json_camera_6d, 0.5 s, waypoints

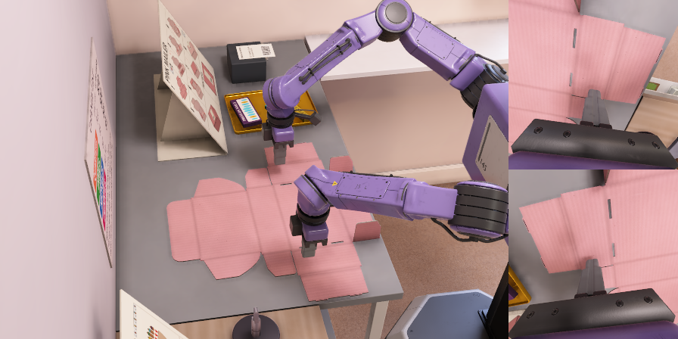R 67 -27 1704, 0 76 65, 18 64 -75, 0. L 123 185 1474, -2 71 70, 18 69 -70, 0. Camera 1186, 0 -74 -68
{"right": {"position": [0.067, -0.027, 1.704], "rotation": [0.983, -0.122, 0.138, 0.184, 0.637, -0.748], "gripper": 0.000}, "left": {"position": [0.123, 0.185, 1.474], "rotation": [0.984, -0.113, 0.140, 0.179, 0.694, -0.698], "gripper": 0.000}}

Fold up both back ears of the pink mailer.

{"right": {"position": [0.008, -0.035, 1.736], "rotation": [0.983, -0.127, 0.134, 0.185, 0.663, -0.726], "gripper": 0.000}, "left": {"position": [0.079, 0.228, 1.450], "rotation": [0.984, -0.121, 0.132, 0.179, 0.666, -0.724], "gripper": 0.000}}
